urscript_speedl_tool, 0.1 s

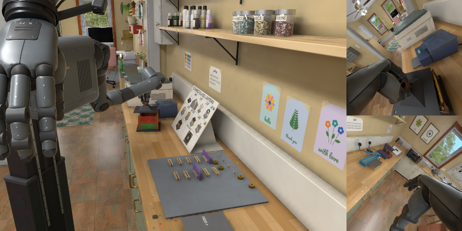R -160 129 334, -1 100 0, 19 0 -98, 96, tips 17 -13 122, 29 106 123, 6 107 125, -18 107 121. L -171 480 1664, -1 100 3, 47 3 -88, 15, tips 17 -31 123, 25 -62 125, 6 -63 124, -13 -42 57. Base. Camera 660, 0 32 95, 100 0 0

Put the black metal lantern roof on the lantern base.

speedl(in_tool([0.000, 0.000, 0.000, 0.00, 0.00, 0.00]), a=5) # right
rq_move(0) # right
set_thumb([0.000, 0.000, 0.000]) # right
set_index([0.000, 0.000, 0.000]) # right
set_middle([0.000, 0.000, 0.000]) # right
set_ring([0.000, 0.000, 0.000]) # right
speedl(in_tool([-0.015, -0.043, 0.009, 0.02, -0.03, -0.21]), a=5) # left
rq_move(254) # left
set_thumb([0.000, 0.000, 0.000]) # left
set_index([0.000, 0.000, 0.000]) # left
set_middle([0.000, 0.000, 0.000]) # left
set_ring([0.000, 0.000, 0.000]) # left
set_base([0.000, 0.000, 0.00])
